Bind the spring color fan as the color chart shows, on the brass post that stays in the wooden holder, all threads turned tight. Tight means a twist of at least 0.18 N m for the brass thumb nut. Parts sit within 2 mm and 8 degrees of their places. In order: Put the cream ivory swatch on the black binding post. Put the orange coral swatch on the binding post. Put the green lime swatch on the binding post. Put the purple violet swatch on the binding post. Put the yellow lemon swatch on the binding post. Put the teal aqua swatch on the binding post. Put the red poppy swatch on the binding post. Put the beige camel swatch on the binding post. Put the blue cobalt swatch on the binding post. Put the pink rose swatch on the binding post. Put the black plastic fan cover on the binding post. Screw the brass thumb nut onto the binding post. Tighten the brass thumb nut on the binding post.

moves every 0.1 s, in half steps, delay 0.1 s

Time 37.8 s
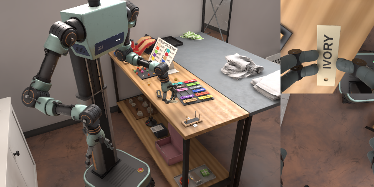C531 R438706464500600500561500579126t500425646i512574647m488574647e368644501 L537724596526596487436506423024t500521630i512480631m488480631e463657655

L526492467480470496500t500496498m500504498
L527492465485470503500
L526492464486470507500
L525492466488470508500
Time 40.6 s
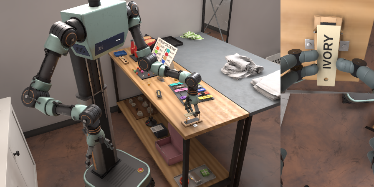C531 R438706464500600500561500579126t500425646i512574647m488574647e367644501 L564726561500600500538500408024t500521630i512480631m488480631e502656610

L500508503
hold
hold
hold
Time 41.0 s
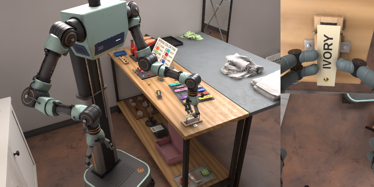C531 R438706464500600500561500579126t500425646i512574647m488574647e367644501 L564728561500600500538500408024t500521630i512480631m488480631e502656610

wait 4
L497512503
L497526503
L499534502
L502536501
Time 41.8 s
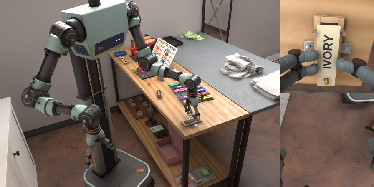C531 R438706464500600500561500579126t500425646i512574647m488574647e367644501 L564730561500600500538500408024t500521630i512480631m488480631e502656610

L500532503
L499528504t500497498i500501500
L497516503t500499499m500501499
Lt500501500i500499500m500499500
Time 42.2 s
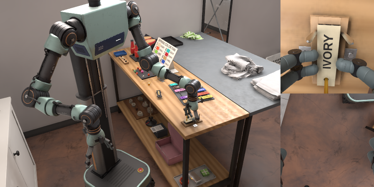C531 R438706464500600500561500579126t500425646i512574647m488574647e367644501 L564738561500600500538500408024t500521629i512480631m488480631e504655608

Lt500502500i500497500m500497500
Lt500504500i500496500m500496500
Lt500506500i500494500m500494500
hold
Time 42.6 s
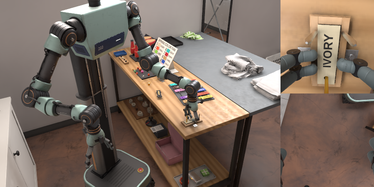C531 R438706464500600500561500579126t500425646i512574647m488574647e367644501 L564738561500600500538500408028t500523629i512478631m488478631e504655608

hold
Li500499499
hold
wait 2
L502472501
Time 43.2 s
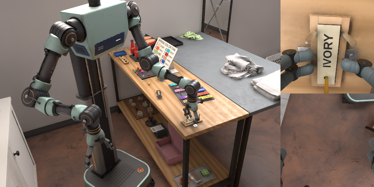C531 R438706464500600500561500579126t500425646i512574647m488574647e367644501 L564738561500600500538500408037t500528629i512474630m488473631e504655608

L502448501
L499440502
L497450503
L499470502
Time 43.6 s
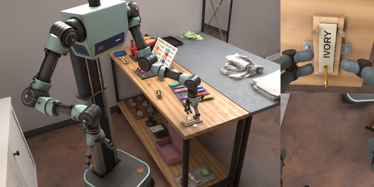C531 R438706464500600500561500579126t500425646i512574647m488574647e367644501 L564728561501600500538500408037t500528629i512474630m488473631e502656610

L500488503
hold
hold
hold
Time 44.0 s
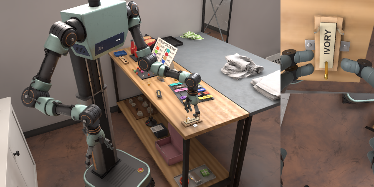C531 R438706464500600500561500579126t500425646i512574647m488574647e367644501 L564726561500600500538500408037t500528629i512474630m488473631e502656610

Li500500501
Lt500505506i500494506m500494505
Lt500519515i500480514m500480514
Lt500535517i500464516m500464516
Lt500540509i500461509m500461509
hold
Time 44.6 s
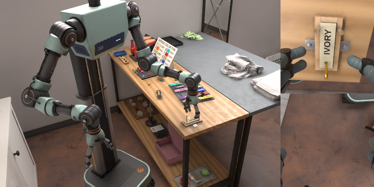C531 R438706464500600500561500579126t500425646i512574647m488574647e367644501 L564726561500600500538500408076t500546644i512453645m488453645e502656610

Lt500514498i500487499m500487499
Lt500505499
hold
L499496502t500495500i500505500m500505500
L499482502t500488500i500512500m500512500
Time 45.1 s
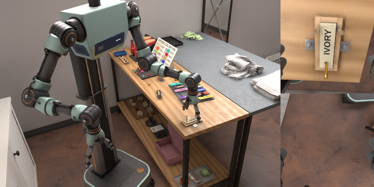C531 R438706464500600500561500579126t500425646i512574647m488574647e367644501 L564726561500600500538500408126t500575646i512426647m488426647e502656610

L500468506498500499500t500488500i500511500m500512500
L509464526492502491500t500490499i500511499m500511499
L518470550487502481500t500493500i500511500m500511500
L525484569481504473500t500495500i500511500m500511500
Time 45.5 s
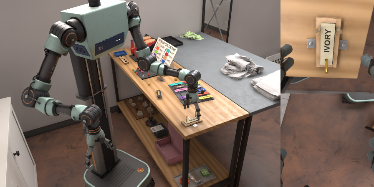C531 R438706464500600500561500579126t500425646i512574647m488574647e367644501 L565721563503600498538497408106t500562646i512439647m488440647e500658613

L528496577481504467500t500495500i500512500m500512500
L530504582483504464500t500494500i500511500m500512500
L530506579487504463500t500493500i500512500m500512500
L531508577495502469500t500492500i500512500m500512500
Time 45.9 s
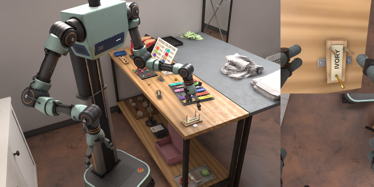C531 R438706464500600500561500579126t500425646i512574647m488574647e367644501 L571720577524596486533478408085t500555646i512453647m488454647e494661634

L529508573503502481500t500491500i500512500m500512500
L532508573506502490500t500491500i500512500m500512500
L534510577511502494500t500491500i500512500m500511500
L534510577511502496500t500491500i500505500m500505500
